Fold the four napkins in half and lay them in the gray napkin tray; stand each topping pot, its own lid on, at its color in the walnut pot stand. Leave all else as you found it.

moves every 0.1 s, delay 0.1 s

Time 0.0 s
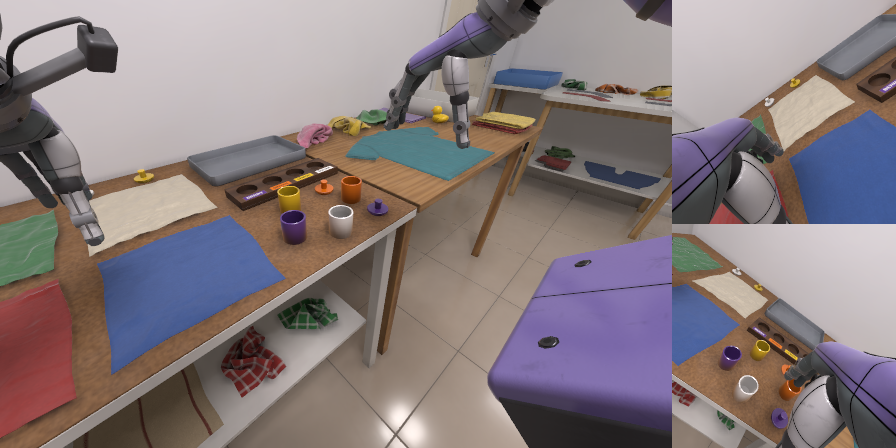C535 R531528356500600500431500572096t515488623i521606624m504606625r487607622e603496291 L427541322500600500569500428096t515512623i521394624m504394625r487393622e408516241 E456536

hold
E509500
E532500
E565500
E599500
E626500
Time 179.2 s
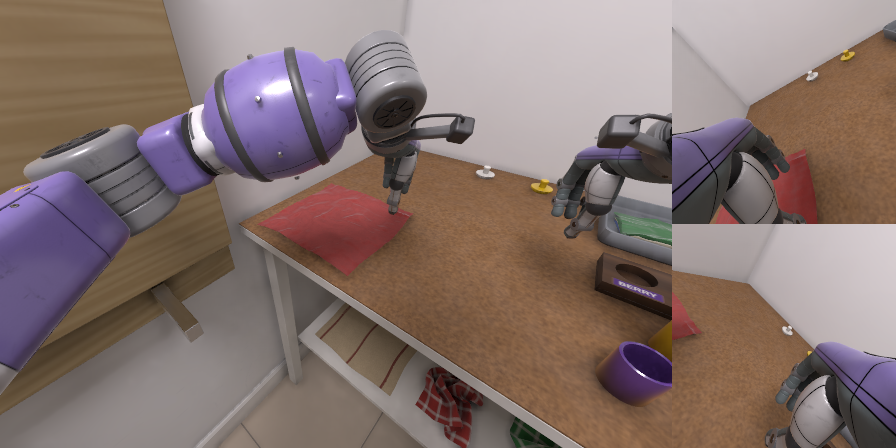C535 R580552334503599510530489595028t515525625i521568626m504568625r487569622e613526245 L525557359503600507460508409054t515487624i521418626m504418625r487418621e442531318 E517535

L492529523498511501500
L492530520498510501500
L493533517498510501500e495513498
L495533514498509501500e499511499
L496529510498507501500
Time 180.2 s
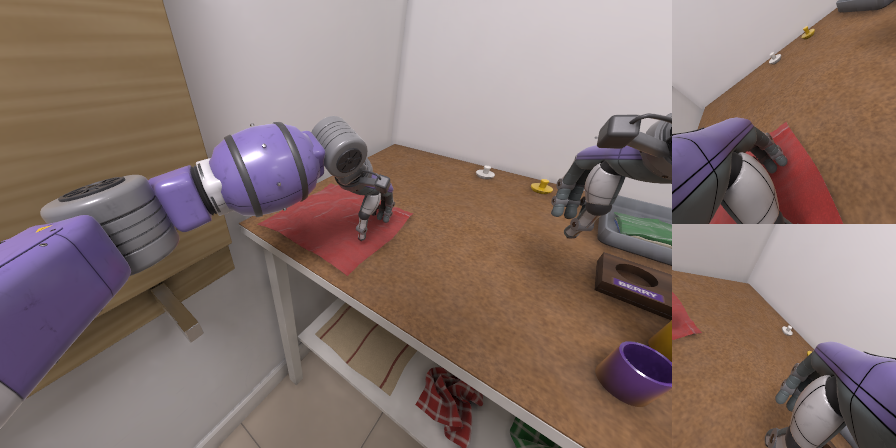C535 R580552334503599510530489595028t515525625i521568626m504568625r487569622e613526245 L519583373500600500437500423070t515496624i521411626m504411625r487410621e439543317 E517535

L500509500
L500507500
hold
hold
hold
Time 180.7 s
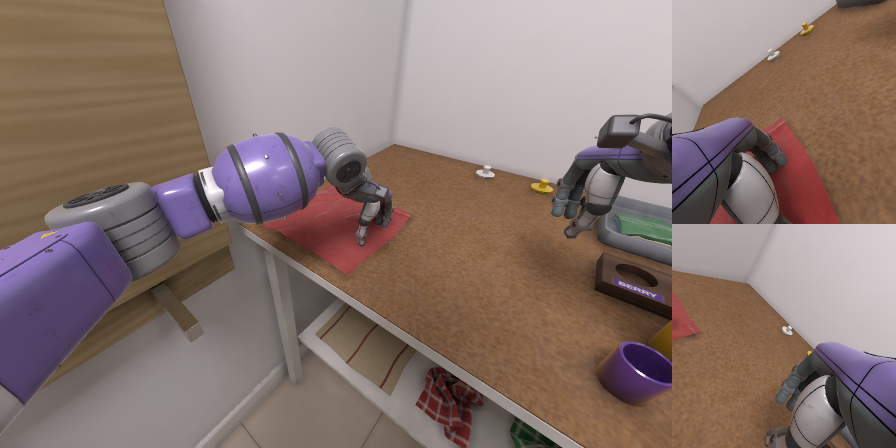C535 R580552334503599510530489595028t515525625i521568626m504568625r487569622e613526245 L519586373500600501437501422070t515496624i521411626m504411625r487410621e439545317 E517535

L502502498
L504502497
L506502495m500499501
L508502493
L510502491m501499501
L512502489
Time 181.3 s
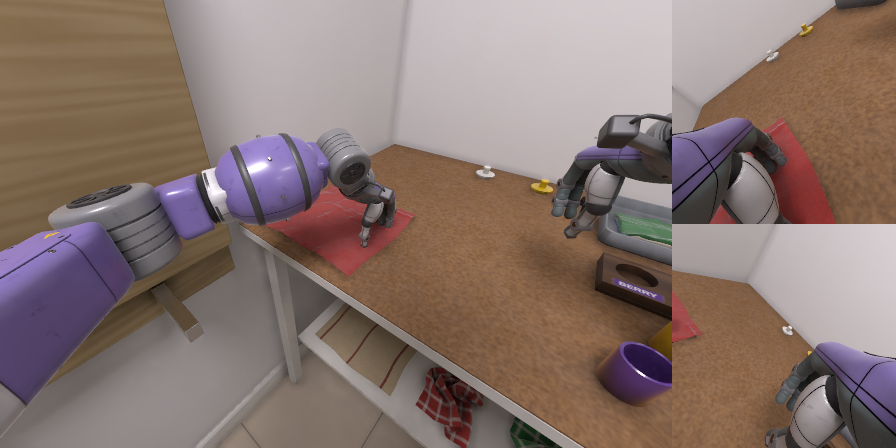C535 R580552334503599510530489595028t515525625i521568626m504568625r487569622e613526245 L521586372500600501437501422070t515496624i521411626m503411625r487410621e440545317 E517535

L514503488
L515503488m502500500
L516503487
L516503486
L516502486e509498501
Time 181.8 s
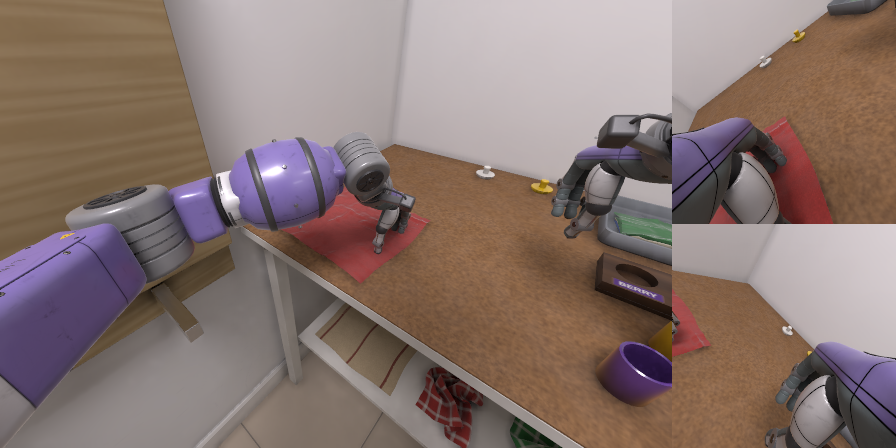C535 R580552334503599510530489595028t515525625i521568626m504568625r487569622e613526245 L528586367500600501437501422071t514496624i521411626m504410625r487410621e444545317 E517535

L516502486
L516502487m502501501
L516502487t502499501
L515502487
L515503486t500499500m501500500
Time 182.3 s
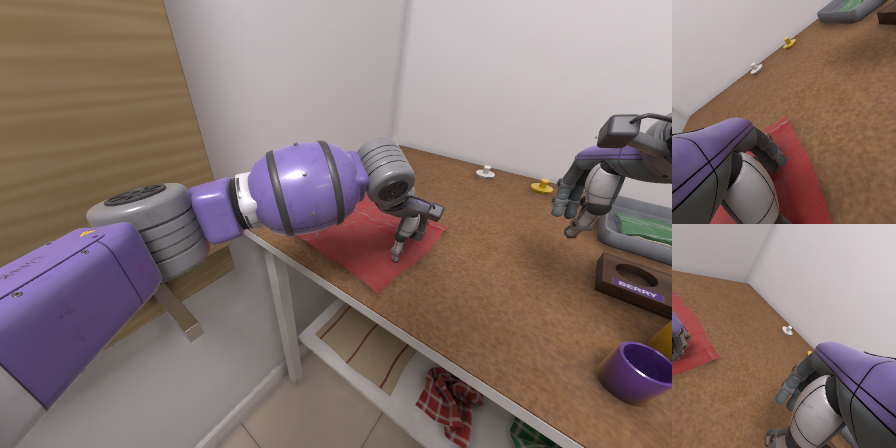C535 R580552334503599510530489595028t515525625i521568626m504568625r487569622e613526245 L536586360500600501437501422070t515496624i521411626m504411626r487410621e449545317 E517535

L515503486t500501500r500501500
L516503486t500496500i500502500m500502500r500505500
L516503486t501491500i500505500m499503500
L515502487
L515503488i500504500m500503500r500503500
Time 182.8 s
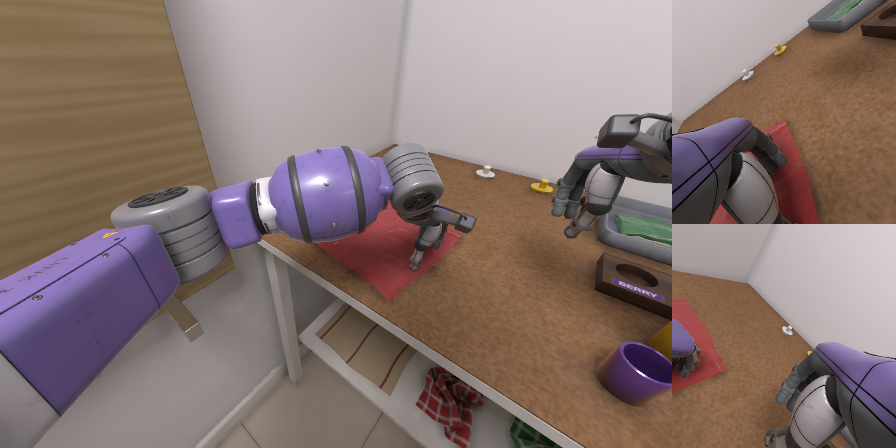C535 R580552334503599510530489595028t515525625i521568626m504568625r487569622e613526245 L543586354500600501437501422066t513493625i521413626m504412625r487414621e454546317 E517535

L513503489i500503500m501504500r500505500
L511503490m501504500r500506500e507499499
L509503491i500502500r500505500e507497500
L508503493t503500500m500503500e505500499
L506503494t503500500i501502500r500502500
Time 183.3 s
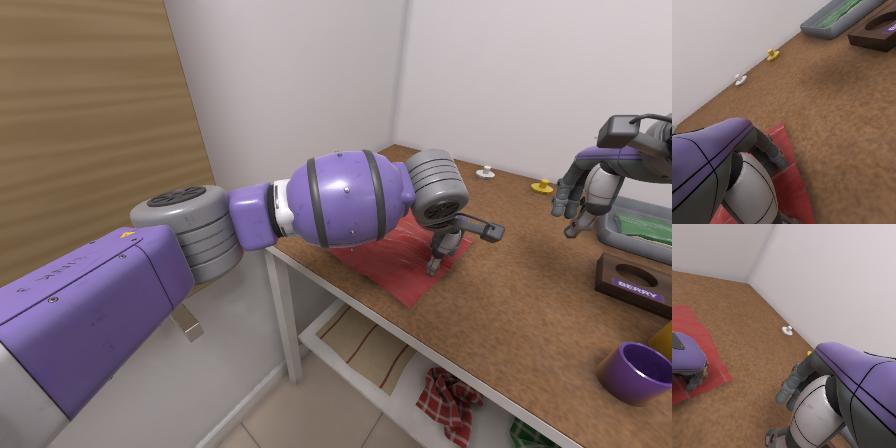C535 R580552334503599510530489595028t515525625i521568626m504568625r487569622e613526245 L549586349500600501437501422055t512487624i520417625m504417625r487421621e459545317 E517535

L504503496m500502500r500502500
hold
Lr500502500
hold
Rt500498500i500502500m500502500r500502500 L501502498
R501501498500501500500t500493500i500508500m500508500r500507500 L501498498m500501500
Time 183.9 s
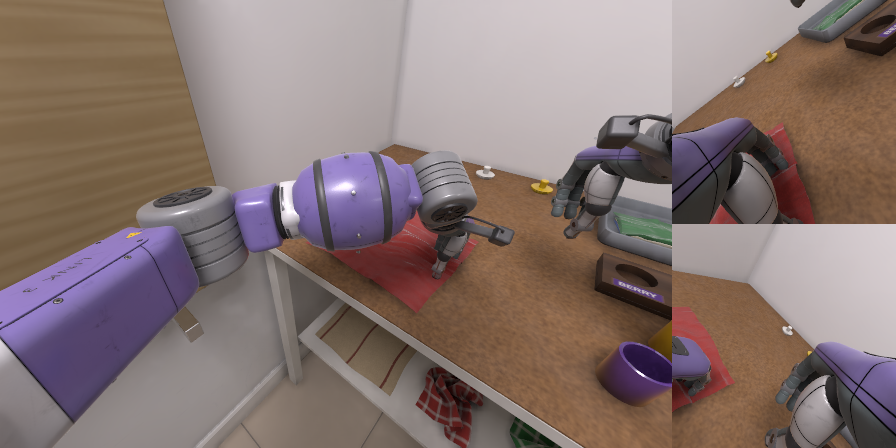C535 R580552334503599510530489595028t515525625i521568626m504568625r487569622e613526245 L551586348500600501437501422054t513488624i521419625m504419625r487425621e460545317 E517535

R501503495499502500500t500487500i500513500m500513500r500512500 L500493499
R500505493499503501500t500484500i500516500m500516500r500516499 L499487500i500501500m500501500
R499507492499504501500t500486500i500514500m500513500r500514499 L498484501t500505500i500495500m500495500r500489500
R498509494499505501500 L496487504t500508500i500491500m500491500r500485500
R495511497499506500500 L492491507500501500500
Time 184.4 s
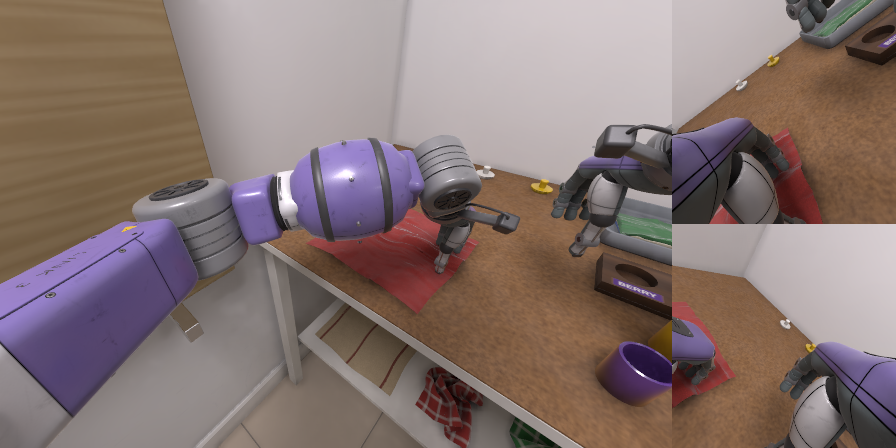C535 R580554331503600509535491593066t515507625i521588626m504587626r487588621e614527244 L550581348500600500437500422058t515490624i521417626m504417625r487419622e460543317 E517535

R491514502498506500500 L486493513i500496500
R487515505498507501500 L481493518500501500500
R484516508499507501500 L478495521
R481516510499507501500 L475496524500501500500e480496501
R480516512498506501500 L473497526e480495501
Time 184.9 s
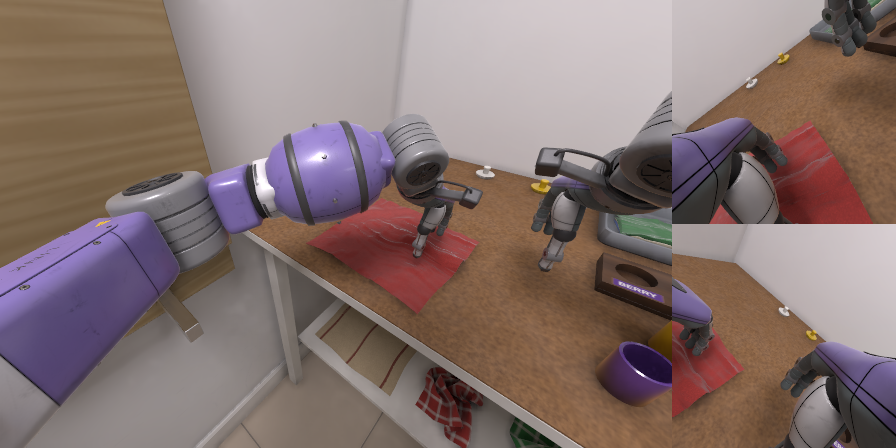C535 R574562333503600506546494588070t515504625i521590626m504589626r487590621e611529250 L541578357500600500436500423070t515496624i521411626m504411625r487410621e454542318 E517535

R480515513498506500500 L473498526500501500500
R481516512499507500500 L475499524
R481515512499507501500e483503521 L476500522499501500500
R482514512499506501500e483502520 L477501521500501500500
R482514512499505501500 L478502520500502500500
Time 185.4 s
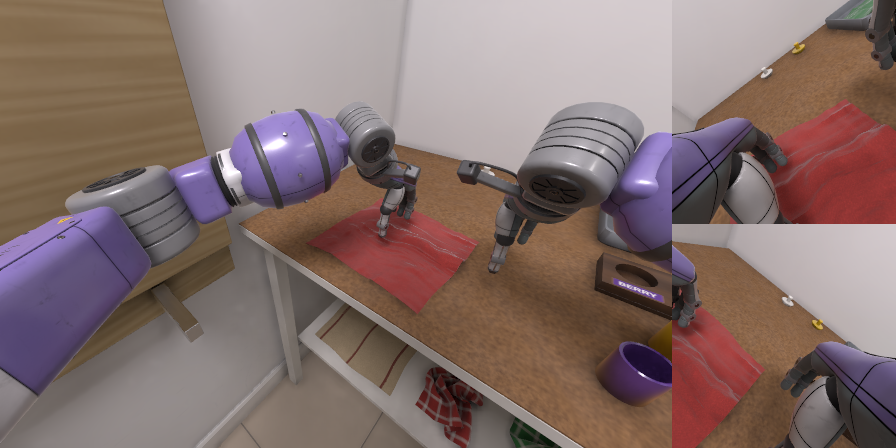C535 R564570339502600503557497582070t515504625i521590626m504589626r487590621e602532262 L528577369500600500434500425070t515496624i521411626m504411625r487410621e446540318 E517535

R481514512499505501500 L479503520
R481513513499505501500 L479502520500501500500
R482513512500505500500 L479504519
R483511512500505500500 L481505518500501500500
R486509510500504501500 L485504515
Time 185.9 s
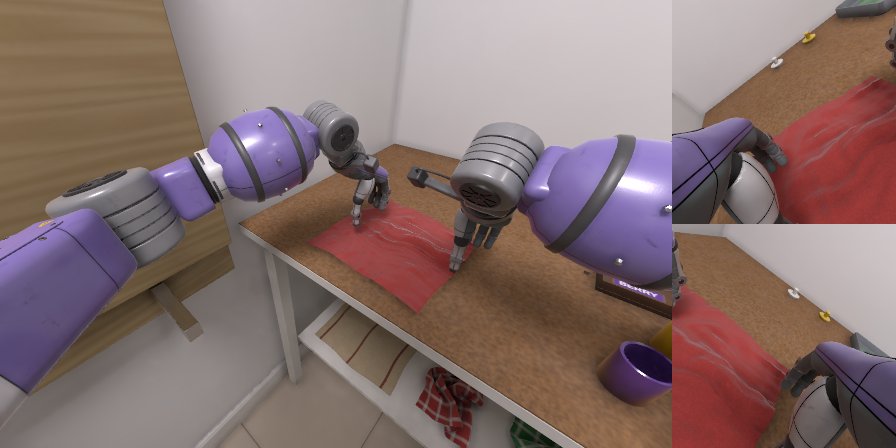C535 R554577345501600501564499576070t515504625i521590626m504589626r487590621e593534272 L516578380500600500433500426070t515496624i521411626m504411625r487410621e441541317 E517535

R488508509499503501500 L487504513
R491506507500502500500 L491503509
R493504505500502500500 L493503506
R497502502 L496501503
hold
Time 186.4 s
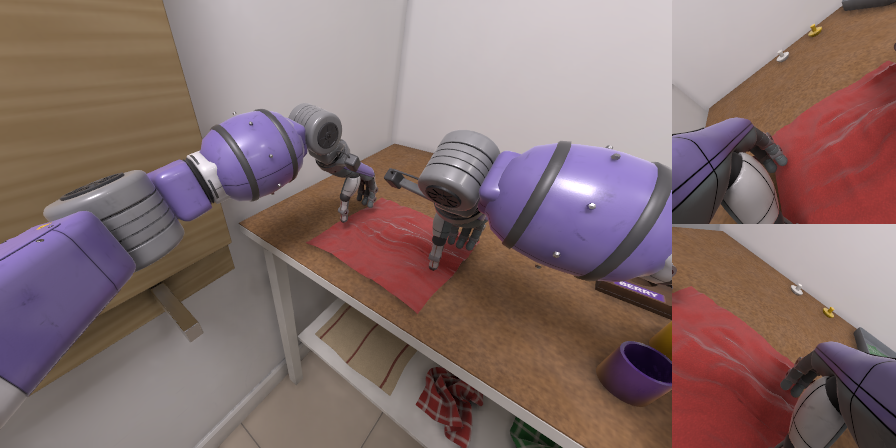C535 R549580349500600500568500573070t515504625i521590626m504589626r487590621e586536277 L511580385500600499432500427070t515496624i521411626m504411625r487410621e441542317 E517535

hold
hold
R501501501 L502501501500501500500
R502502501 L504503501
R503505502500501500500 L506504501500501500500
R504506502 L506506501
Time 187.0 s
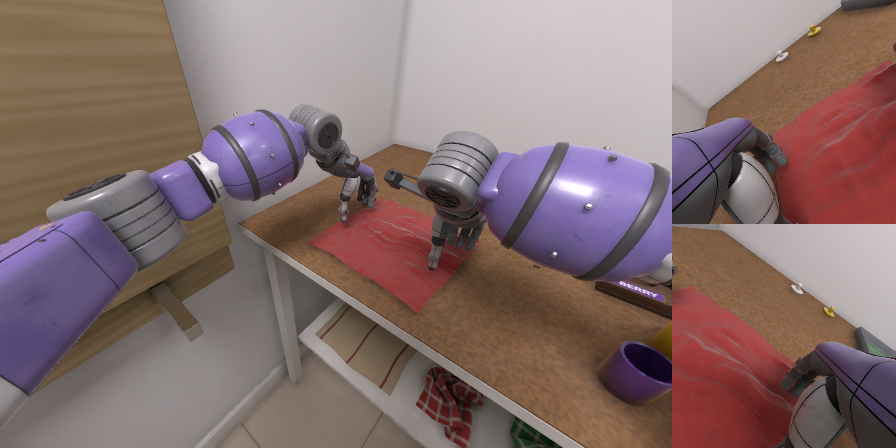C535 R549580350500600500568500573070t515504625i521590626m504589626r487590621e585536277 L511580385500600500431500427070t515496624i521411626m504411625r487410621e441542317 E517535

R503507501e500500500 L505507501500501500500
R502508501500501500500 L503508501
R501508500 L501508501
R500509500 L500509500
R500508500 L500508500
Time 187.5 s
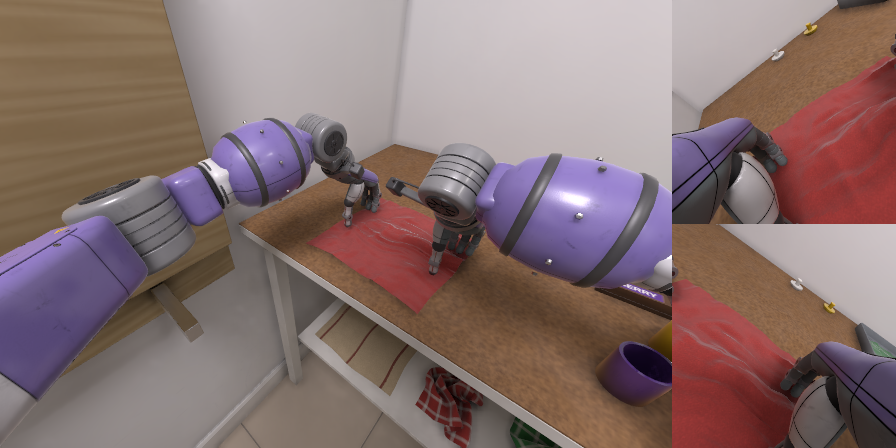C535 R550584350500600500570500572070t515504625i521590626m504589626r487590621e585538277 L513584386500600499431500428070t515496624i521411626m504411625r487410621e444543317 E517535

R499506500 L500507500
R499503500m500501500
Ri500501500m500499500r500498500
Rt500504500i500499500m500498500r500495500
Rt500509500i500496500m500497500
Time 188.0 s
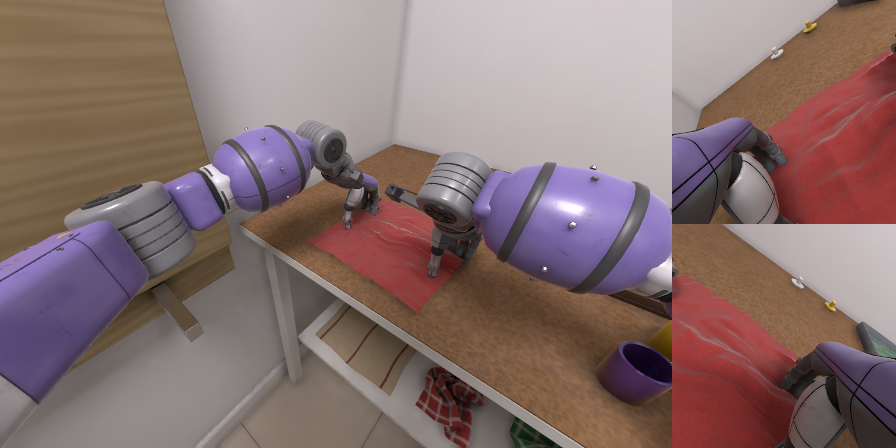C535 R550586351500600501570500572070t515505625i521590626m504589625r487589621e585539277 L514586386500600500431500428070t515496624i521411626m504411625r487410621e444545317 E517535

Rt501510500 Lt501491500i500507500m500507501r500507500
R500503500i500497500m500496500r500498500 Lt502486500i500513500m500512501r500513500
Rt501506500m500496500r500497500
Rt500504500r500497500
Rt500502500 L499504499499500501500
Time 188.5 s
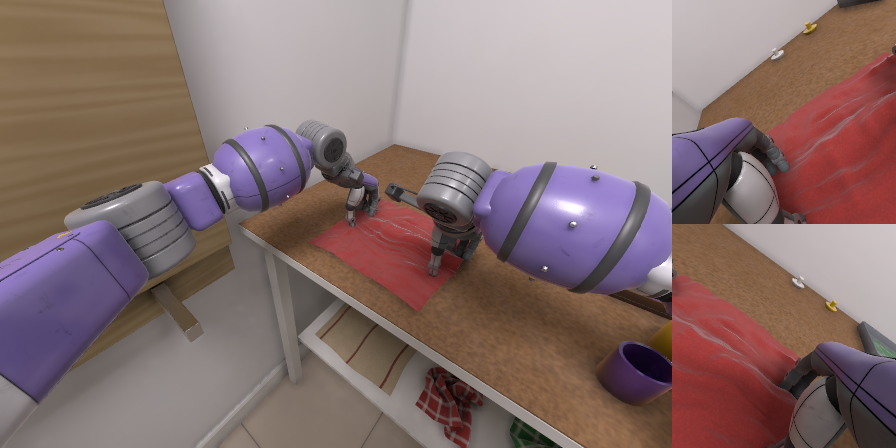C535 R550586350500600500569500572063t515508625i521586626m504588625r487583621e585539277 L514586386501600501431501428048t517483624i521423626m504417626r487422621e444545317 E517535

Ri500501500r500498500
Rt500501500
hold
Rt500501500
Rt501500500
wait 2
Rt502511500i500490499m500489500r500496500
hold
Ri500492500
hold
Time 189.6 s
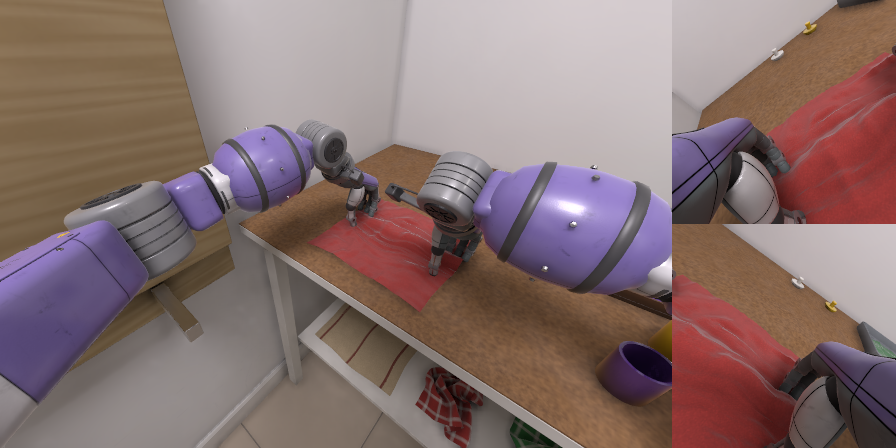C535 R550586350500600500569500572055t515510625i521579625m504581625r487578621e585539277 L514586386501600501430501428046t517482624i521423626m503418626r487423621e443545317 E517535

hold
hold
hold
hold
hold
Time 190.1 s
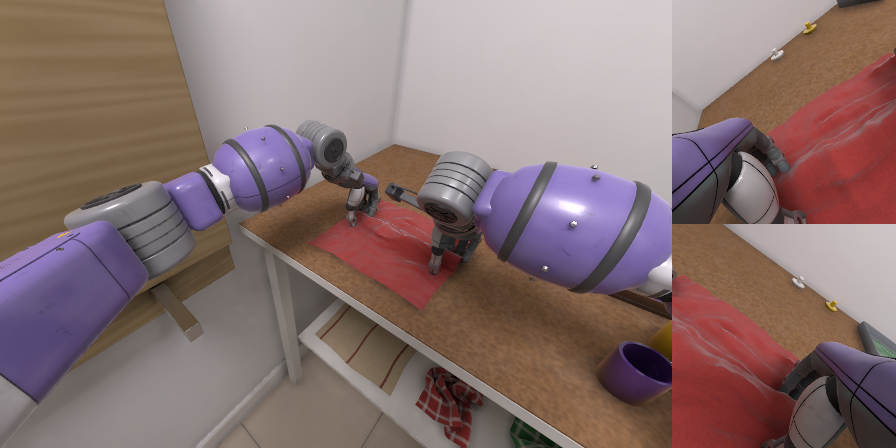C535 R550586350500600500569500572049t516513625i521577626m504578625r487577621e585539277 L514586386501600501430501428046t517482624i521423626m503418626r487423621e444545317 E517535

L499504499500500500500
L499504499501500499500e495499500
hold
hold
Lt500502501
Lt499503501
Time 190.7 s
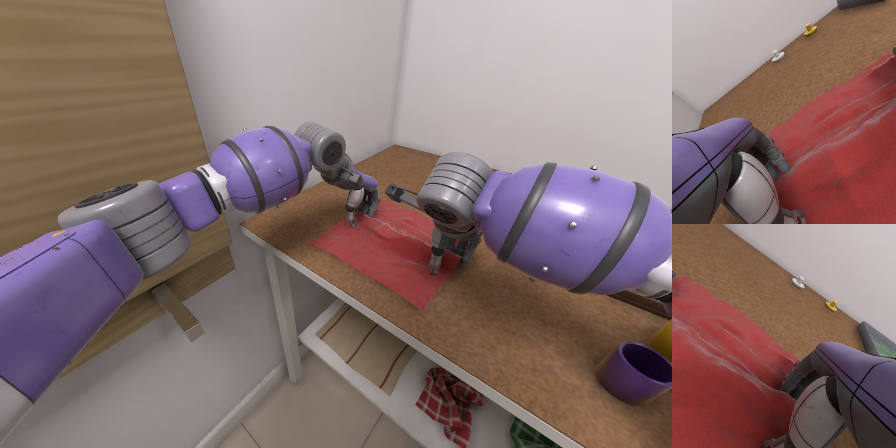C535 R550586351500600500569500572049t516514625i521577626m504577625r487577621e585539277 L514586386502600502430502428043t517481624i521423626m504423626r487423621e442544317 E517535

Lt500502501i500507500m500507500r500507500
Lt502488500i500508500m500509500r500508500
Lt502481499
hold
hold
hold
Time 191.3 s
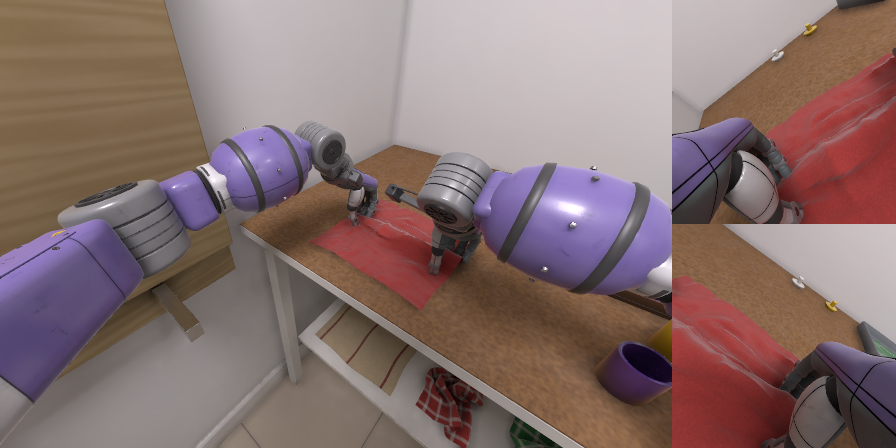C535 R550586351500600500569500572048t516514625i521577626m504577625r487577621e585539277 L514586386501600501430502428025t517471625i521431626m504432626r487430621e442544318 E517535

hold
hold
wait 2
Rt502512500i500490500m500490500r500491500
hold
hold
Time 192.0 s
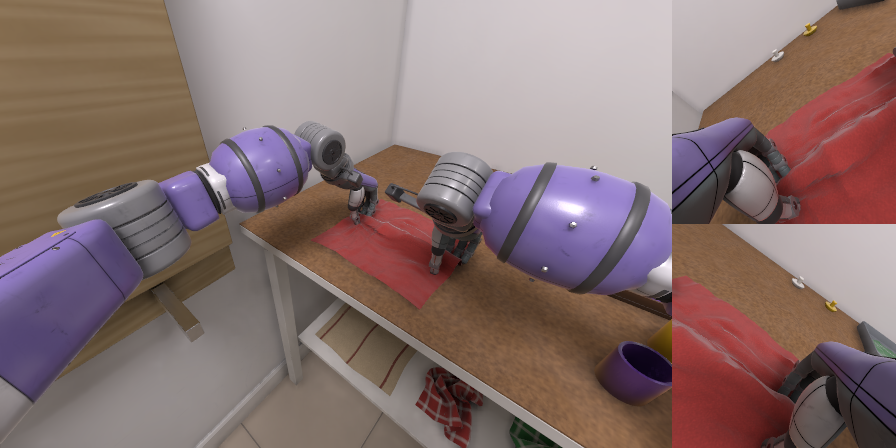C535 R550586351500600500569500572041t516517625i521574626m504572625r487572621e585539277 L514586386501600501430502428022t517468625i521431626m504432626r487431621e442544317 E517535

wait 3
Rt501507499
hold
hold
Rt499505499i500494500m500495500r500496500 Lt498494500i500506500m500506500r500505500
L501504502499500501500
R501503501i500493499m500495500r500496500 Lt498493499i500506500m500506500r500505500
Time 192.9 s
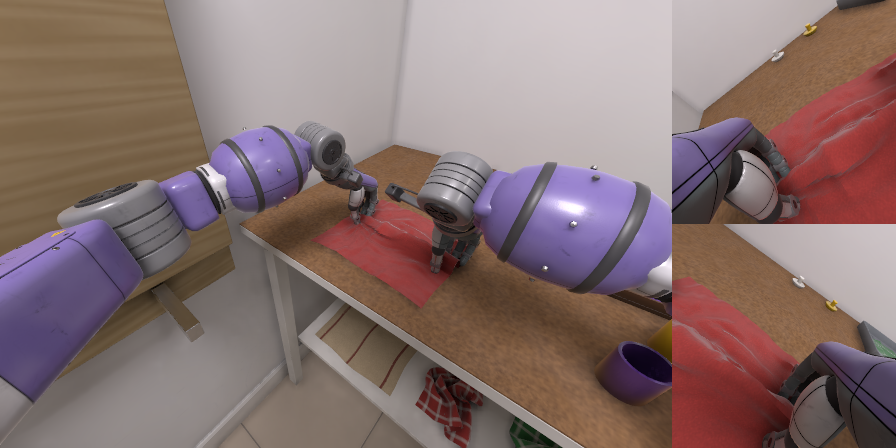C535 R550586351499600500570500572028t516522625i521565626m504565625r487566621e585539277 L514586386501600501430502428018t517467626i521434626m504435626r487433621e442544317 E517535

Ri500492499m500495500r500496500 L500504501t498490498i500506499m500506499r500505500
Rm500495500r500496500 L499504501t498489498i500506499m500506499r500505500
Ri500495499m500495500r500496500 Li500505500m500506500r500505500
Ri500498499m500495500r500496500 Lt499491499i500504500m500505500r500505500
Ri500499499m500495500r500496500 Lt499491499i500504500m500505500r500505500
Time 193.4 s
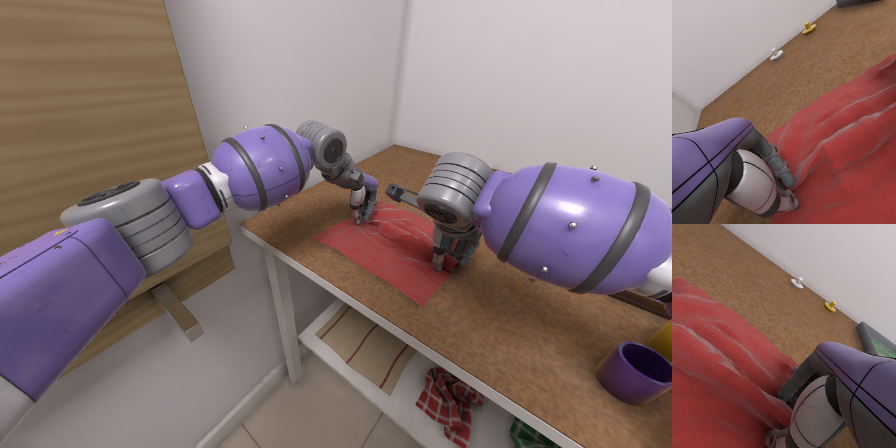C535 R550586351500600501570499572020t515524624i521561626m504557625r487560621e585539277 L514586386501600500430501428004t515462625i521443625m504443626r487441622e443544317 E517535

Rm500495500r500496500 Lt500492499i500505500m500506500r500505500
Rm500495500r500496500 Li500505500m500506499r500505500
Rt500509499i500496499m501497499r500495500 Lt500496498i500505500m500502499r500505500
Rt502524493i499488496m501494496r500496500 Li500506499r500505500
Rt504536486i499480492m501490494r500496500 Lt500492498i500502499m501503499r500505500
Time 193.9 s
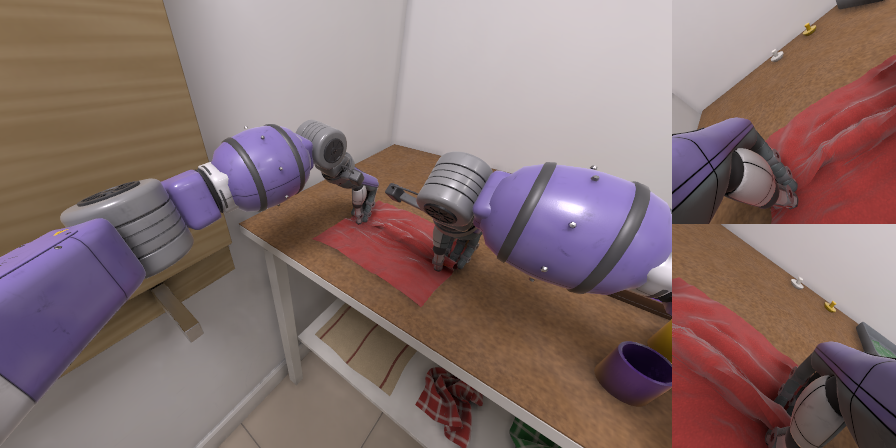C535 R550586351500600501570500572011t515529624i521558625m504552625r487553621e585539277 L514586386501600501430501428000t515460626i521448626m503447626r487449622e443544317 E517535

Rt504532485i499481492m501489495r500497500 Lt501477493i499509496m501506498
Rt503526487 Lt503464484i498516492m501510495
Rt503526487i499483492m500490496r500497500 Lt506455476i497522488m501512494
Rt504528486i501481491m499489495r500497500
Lt507460477
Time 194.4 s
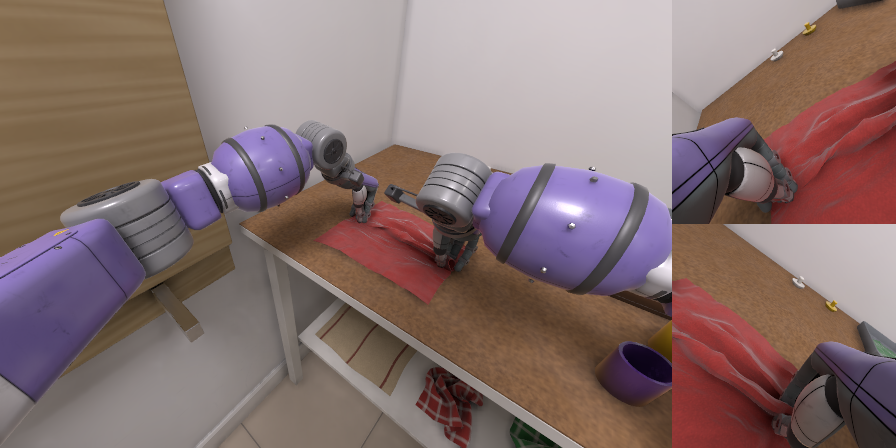C535 R550587350500600500569500572000t515540621i518553624m505548624r487549622e585539277 L514586386501600501430501428000t514453624i521449626m505450625r487453622e443544317 E517535

Rt504529485i501480491m501489495 Lm499511494
Rt504529485i499479490m501488494
hold
Rt504530484i499478490
hold
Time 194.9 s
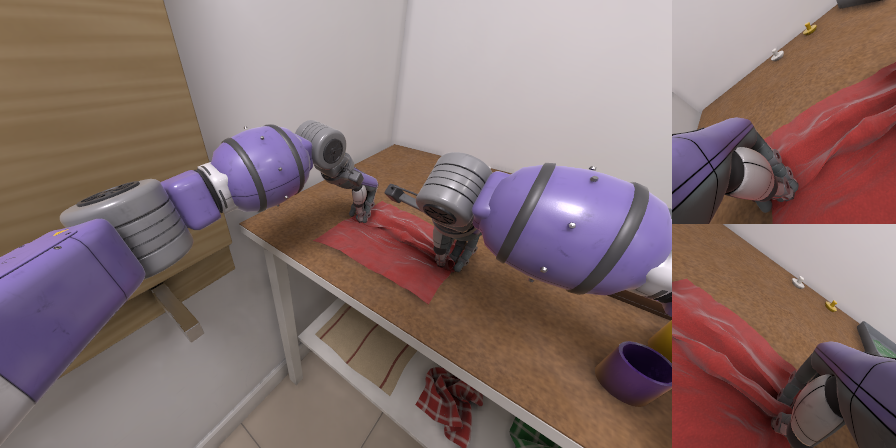C535 R550587350500600500570500572000t516540622i520552624m504547624r487547621e585539277 L514586386501600501430501428000t515452624i522449626m506450625r487453622e443544317 E517535

Rt504531484
Rm501489494
Rt504532483i498478489
hold
hold
Rm500488493
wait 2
Ri497478489
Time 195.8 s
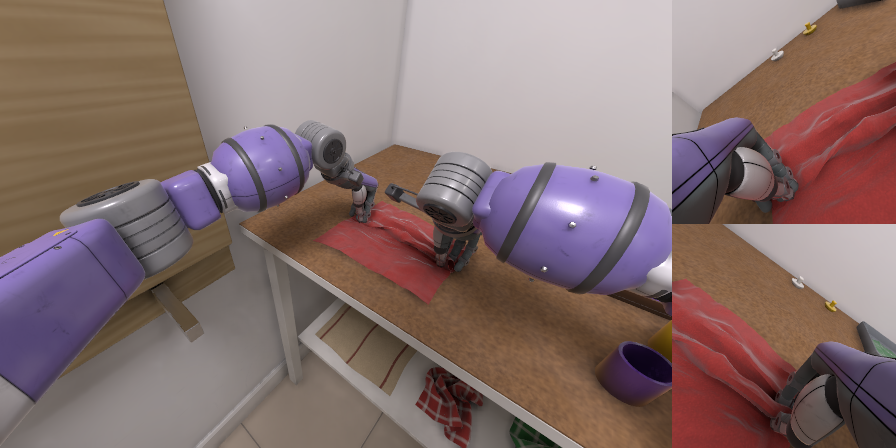C535 R550586351500600500570500572000t516539622i521551625m505546625r487547621e585539277 L514586386501600501430501428000t515452624i522449626m506450625r487453622e443544317 E517535

hold
hold
Rt504533483
hold
hold
Ri497477488
Rt504533482
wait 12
R500500500 L500501500
R500498500 L500498500
R500494500 L500493501
R500491500 L500489501
R500490500 L500488500
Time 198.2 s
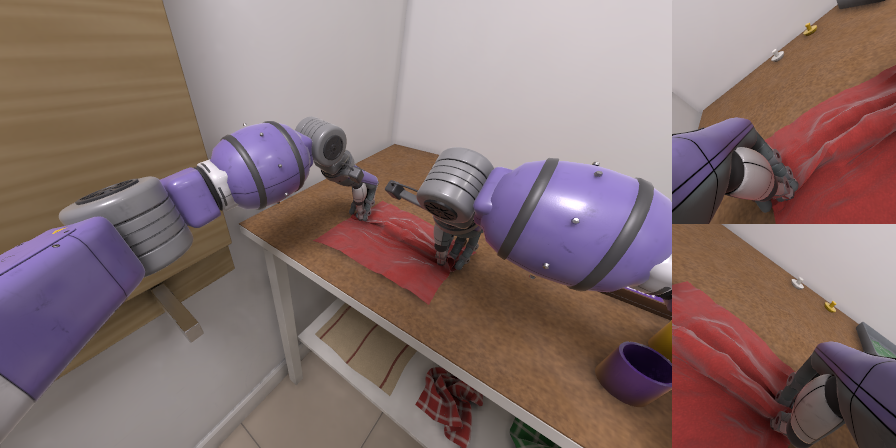C535 R550585350500600500570500572000t516540623i522551625m505547625r487547621e585539277 L514584386501600501430501428000t515452624i522448626m506450625r487453622e443543317 E517535

R500491500 L500489500499500501500
R500493500 L499491500
R500495500 L500493500
R500496500
hold
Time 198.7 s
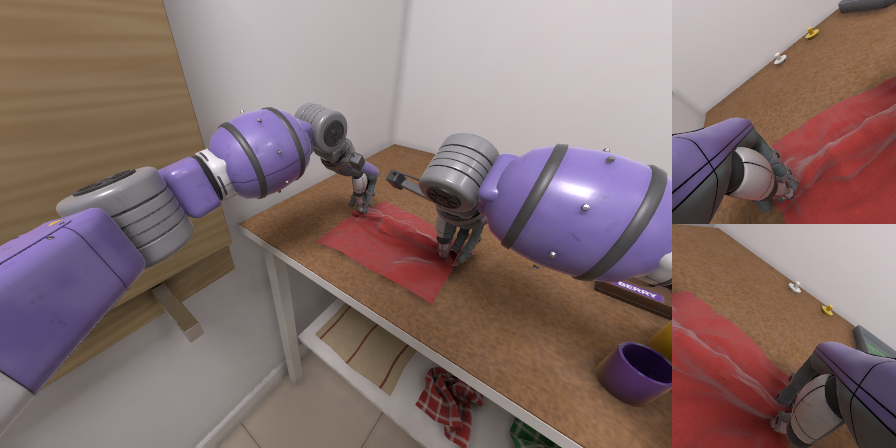C535 R550581350500600500570500572000t516540623i522551625m505547625r487547621e585537277 L513580386500600500430500428000t515452624i522448626m506450625r487453622e444541318 E517535

Lt500502500i499501499m497499500r500498500
Lt499506500i499501500m497499501r500496500
Lt499506499i500501500m497499501
Lt500495496i500506498m499501500
Lt500497498i500504499m500501500
